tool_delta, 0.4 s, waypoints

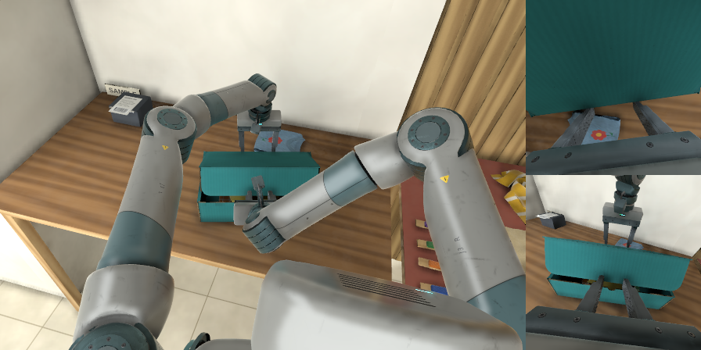R 17 703 630, -3 54 84, 100 0 4, 44. L 10 757 879, 0 99 17, -100 0 -3, 90. Base. Camera 840, 2 70 71, 100 -3 0

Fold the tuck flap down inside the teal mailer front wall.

R494500509500498500500 L500500500 B500500500
